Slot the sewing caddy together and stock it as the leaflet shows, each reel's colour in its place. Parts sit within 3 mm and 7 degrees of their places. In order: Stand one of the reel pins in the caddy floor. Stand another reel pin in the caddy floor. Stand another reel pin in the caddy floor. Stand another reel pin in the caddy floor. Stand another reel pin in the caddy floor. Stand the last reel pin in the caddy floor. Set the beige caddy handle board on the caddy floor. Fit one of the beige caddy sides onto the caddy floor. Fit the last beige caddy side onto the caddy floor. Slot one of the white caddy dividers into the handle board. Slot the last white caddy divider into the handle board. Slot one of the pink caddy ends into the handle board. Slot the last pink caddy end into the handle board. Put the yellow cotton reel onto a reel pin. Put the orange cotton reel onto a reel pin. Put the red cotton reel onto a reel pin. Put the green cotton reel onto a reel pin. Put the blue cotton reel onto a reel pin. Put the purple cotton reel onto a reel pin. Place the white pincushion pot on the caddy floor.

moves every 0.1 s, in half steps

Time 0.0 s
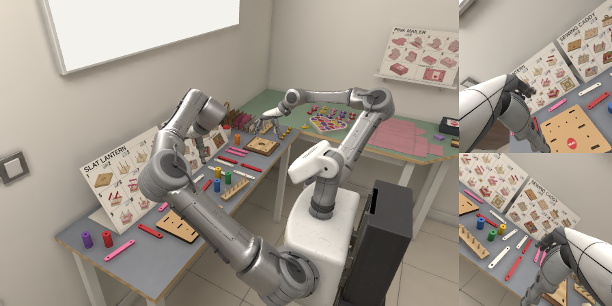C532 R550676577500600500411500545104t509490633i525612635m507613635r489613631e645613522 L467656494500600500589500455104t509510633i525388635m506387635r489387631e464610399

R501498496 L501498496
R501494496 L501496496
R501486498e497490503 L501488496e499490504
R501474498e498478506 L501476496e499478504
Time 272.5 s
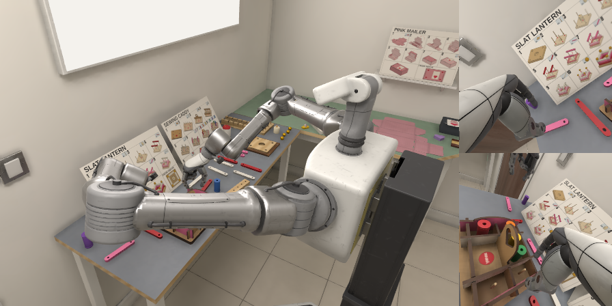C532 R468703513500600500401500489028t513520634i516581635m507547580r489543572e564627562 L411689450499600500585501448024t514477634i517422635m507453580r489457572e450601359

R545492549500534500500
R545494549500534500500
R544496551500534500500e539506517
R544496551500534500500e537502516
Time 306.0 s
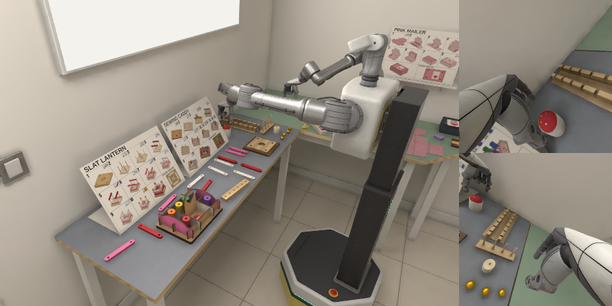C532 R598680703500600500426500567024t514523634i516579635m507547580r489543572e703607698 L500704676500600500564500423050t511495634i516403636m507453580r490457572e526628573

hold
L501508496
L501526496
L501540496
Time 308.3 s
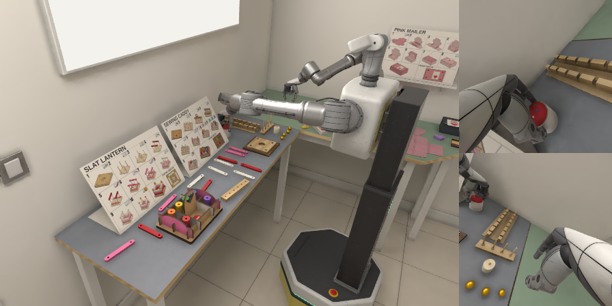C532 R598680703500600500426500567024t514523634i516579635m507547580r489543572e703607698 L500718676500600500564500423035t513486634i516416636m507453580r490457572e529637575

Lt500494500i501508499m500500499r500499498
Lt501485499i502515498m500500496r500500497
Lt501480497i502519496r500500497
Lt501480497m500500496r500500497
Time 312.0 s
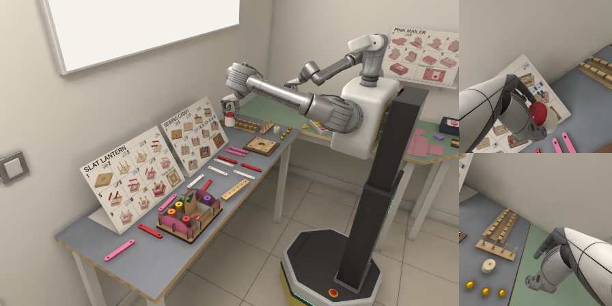C532 R598680703500600500426500567024t514523634i516579635m507547580r489543572e703607698 L505680637499600501587501451034t513485634i517419635m507451568r489458565e515597545

L506486392497476497500
L503488389499474498500e495472434
L501490388498474499500
L500490390498474499500
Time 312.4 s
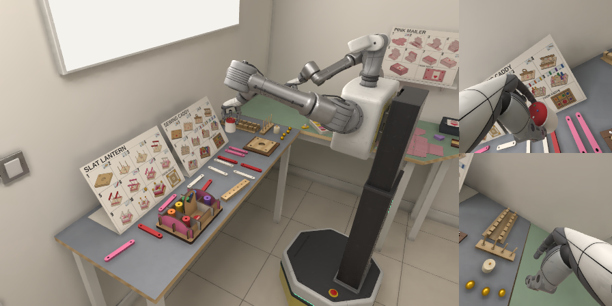C532 R598680703500600500426500567024t514523634i516579635m507547580r489543572e703607698 L505677614499600502595501468034t513485634i517419635m507451568r489458565e513591529

L498492390496474499500
L496496389496474499500
L494496389499474498500
L490496388499474498500
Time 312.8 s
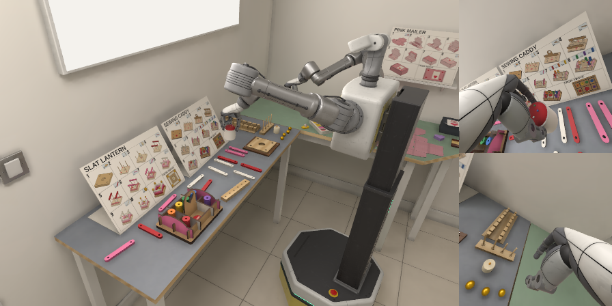C532 R598680703500600500426500567024t514523634i516579635m507547580r489543572e703607698 L504676593500600501599500485034t513485634i517419635m507451568r489458565e514588511

L490498388498474499500
L488500389498474499500e514496423
L486502391498474499500
L483502392498476499500
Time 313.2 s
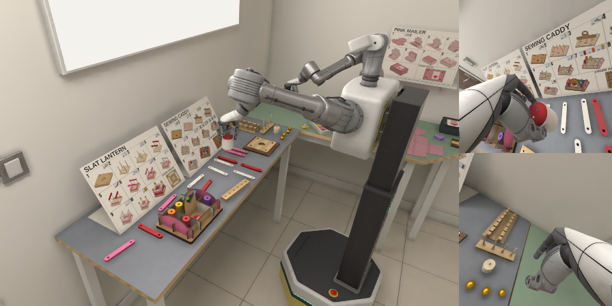C532 R598680703500600500426500567024t514523634i516579635m507547580r489543572e703606698 L501676570500600502600500504034t513485634i517419635m507451568r489458565e517588492

L481502392498476499500
L481502392498474499500
L479504393498474499500
L476506394498474499500
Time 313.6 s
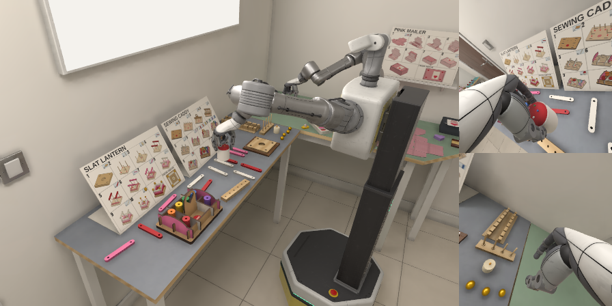C532 R598680702500600500426500567024t514523634i516579635m507547580r489543572e703607698 L496677544500600501597500525034t513485634i517419635m507451568r489458565e523590473

L473506398498474499500
L471506397500474500500
L469506399500476500500
L467506400500476500500
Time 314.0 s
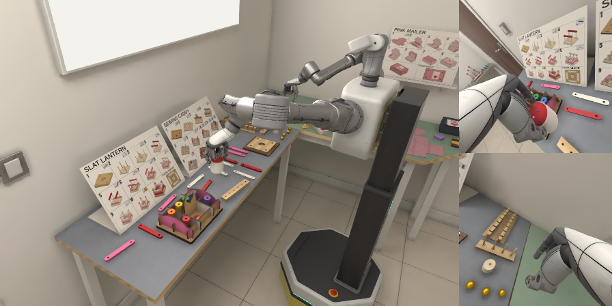C532 R598680702500600500426500567024t514523634i516579635m507547580r489543572e703607698 L489679522501600501591499542034t513485634i517419635m507451568r489458565e533593457

L464508401498474499500
L462510403498474499500
L457512404499476502500
L454514407499476502500
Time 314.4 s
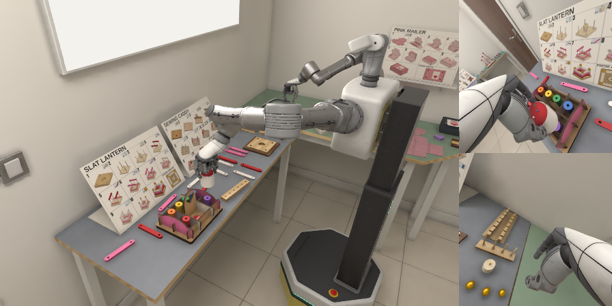C532 R598680702500600500426500567024t514523634i516579635m507547580r489543572e703607698 L479682501501600501581499559034t513485634i517419635m507451568r489458565e541596447

L455514412500476500500
L461516428500480500500
L468522450499484502500
L484542475
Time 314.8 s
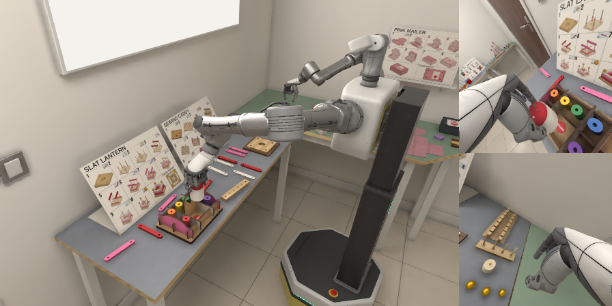C532 R598680702500600500426500567024t514523634i516579635m507547580r489543572e703607698 L471687487501600502572498570034t513485634i517419635m507451568r489458565e542597446

L498560493e470502527
L502560501e467504531
L502548501499500502500
L504528499
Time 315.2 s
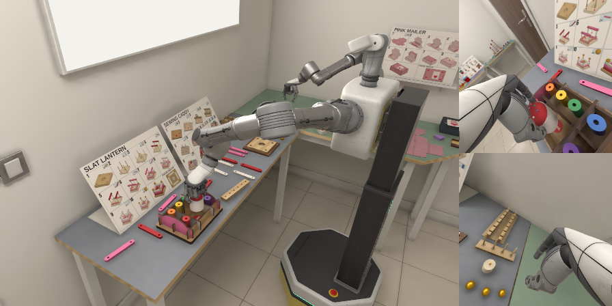C532 R597680702500600500426500567024t514523634i516579635m507547580r489543572e703607698 L471700487501600501572499570034t513485634i517419635m507451568r489458565e537598451

L504506499
hold
hold
hold
hold
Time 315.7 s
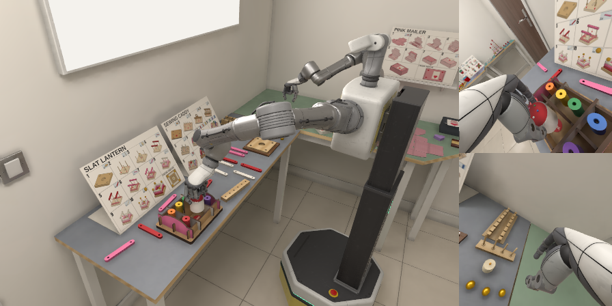C532 R598680702500600500426500567024t514523634i516579635m507547580r489543572e703607698 L471700487500600501572499570034t513485634i517419635m507451568r489458565e536598451

L501498502
hold
L501496502
hold
hold
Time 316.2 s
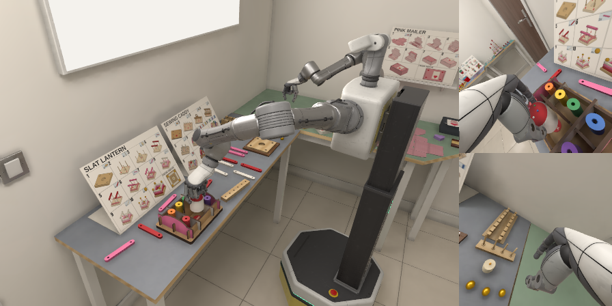C532 R598680702500600500426500567024t514523634i516579635m507547580r489543572e703607698 L471700487500600501572499570034t513485634i517419635m507451568r489458565e536598451

hold
L502510501
L502520501
L502524499
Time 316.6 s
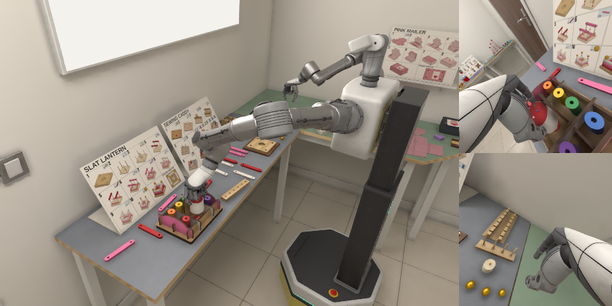C532 R598680702500600500426500567024t514523634i516579635m507547580r489543572e703607698 L471703487500600501572499570034t513485634i517419635m507451568r489458565e535599452

L502524499
L502532501
L502540499
L502536499
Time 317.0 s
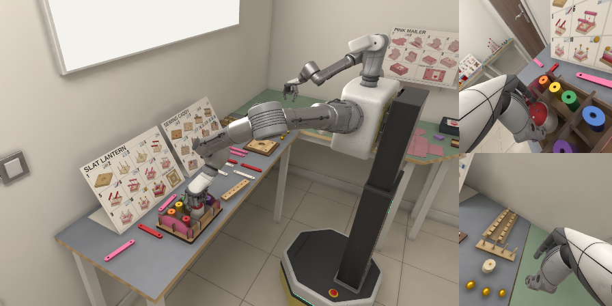C532 R598680702500600500426500567024t514523634i516579635m507547580r489543572e703607698 L471711487500600501572499570034t513485634i517419635m507451568r489458565e531601456

L502526499
L502512501500500500500
hold
hold
hold
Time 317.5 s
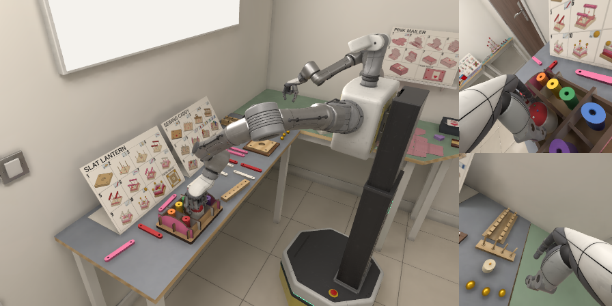C532 R598680702500600500426500567024t514523634i516579635m507547580r489543572e703607698 L471714487500600501572499570034t513485634i517419635m507451568r489458565e529602457

hold
Lt502489499i501510498r500501501
Lt500501500i500501500r500500499
Li500499500r500499500
Lr500499500
Lt500500499i500499500
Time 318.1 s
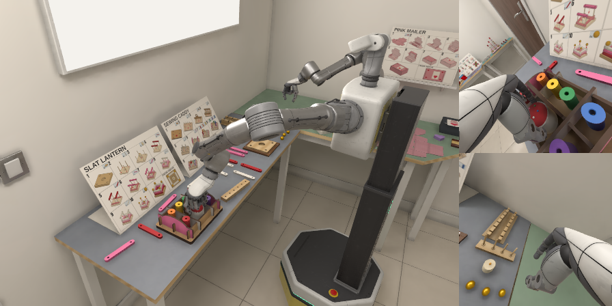C532 R598680702500600500426500567024t514523634i516579635m507547580r489543572e703607698 L471714487500600501572499570037t512487634i516417635m507451568r489458565e529602457

Lt500501500i500499500
Lt499504500i500495500m500500501
Lt499504500i500493500m500501505r500500503
Lt500502500i500495500m500501506r500500504
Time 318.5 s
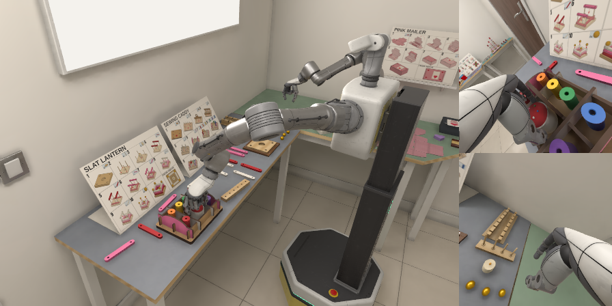C532 R598680702500600500426500567024t514523634i516579635m507547580r489543572e703607698 L471714487500600501572499570043t512491634i516411636m507452571r489458567e529602457

Lt500499500m500500506r501499504
L504498501t500498500m500500506
L505498503m500501505r500499502
L505498503t500499500m500501504
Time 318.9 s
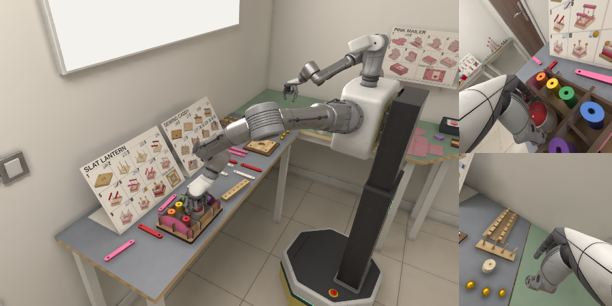C532 R598680702500600500426500567024t514523634i516579635m507547580r489543572e703607698 L471714488500600501572499570042t512489634i516410635m507453579r489457571e529602457

hold
hold
hold
L502476501t499505500i500495500
L504454499500502500500t499509500i500492500
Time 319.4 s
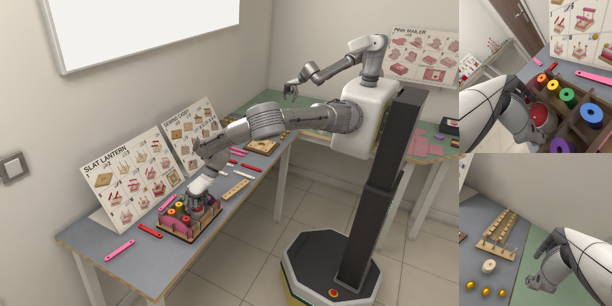C532 R597680702501600500426500567024t514523634i516579635m507547580r489543572e703607698 L471711488500600501572499570045t512491634i516407636m507453580r489456571e530601457

L509442496500510500500t498510500i500490500
L515438491500520500500t498510500i500489500
L520440487500528500500t498510500i500489500
L527442484500532500500t498510499i500490499
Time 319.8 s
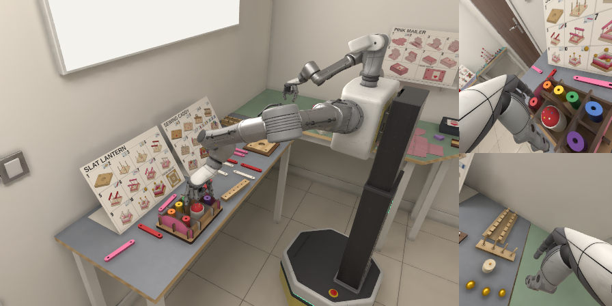C532 R598680702500600500426500567024t514523634i516579635m507547580r489543572e703607698 L474699486501600501580499559064t510503634i516394636m507453580r489456571e541598447

L529442483499532502500t499507499i500494499
L530442481499532502500
L532444480500532500500e583512445
L534448480500532500500
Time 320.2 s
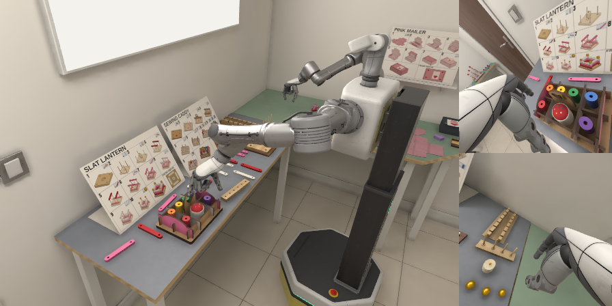C532 R598680702500600500426500567024t514523634i516579635m507547580r489543572e703607698 L481686482500600500594500535074t509510633i516388634m507453580r489456571e558599434

L536454481500530500500
L532462482500526500500
L524480486500520500500
L517496490500514500500
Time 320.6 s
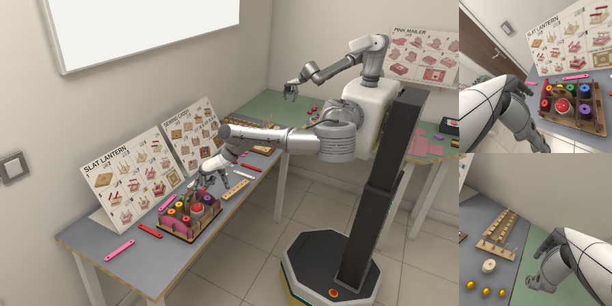C532 R598680702500600500426500567024t514523634i516579635m507547580r489543572e703607698 L487680478499600499598501518074t509510633i516388634m507453580r489456571e573601427

hold
hold
hold
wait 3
L504498499
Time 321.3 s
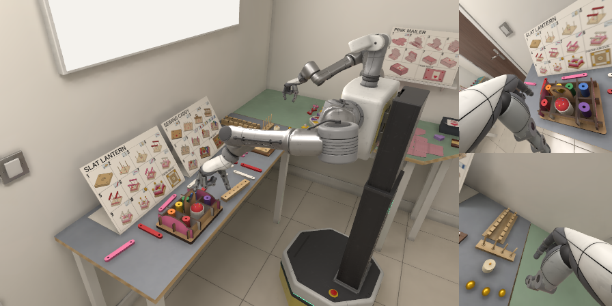C532 R598680702500600500426500567024t514523634i516579635m507547580r489543572e703607698 L487680478500600500599501516074t509510633i516388634m507453580r489456571e574601427

hold
hold
L502498499
hold
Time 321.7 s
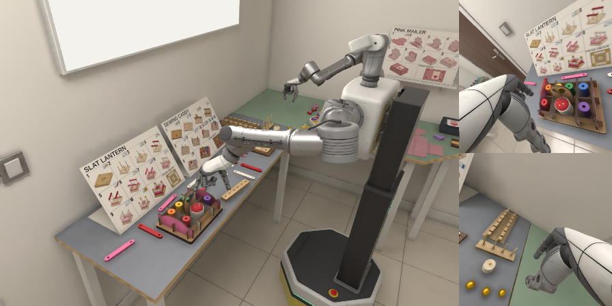C532 R598680702500600500426500567024t514523634i516579635m507547580r489543572e703607698 L487680478499600500599501516074t509510633i516388634m507453580r489456571e574601426

hold
hold
hold
hold
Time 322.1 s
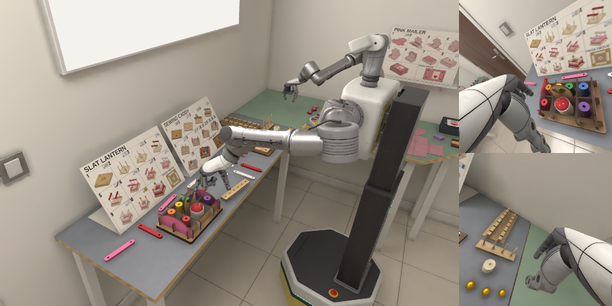C532 R598680702500600500426500567024t514523634i516579635m507547580r489543572e703607698 L487680478500600500599501516074t509510633i516388634m507453580r489456571e574601426

hold
hold
hold
hold
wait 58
done
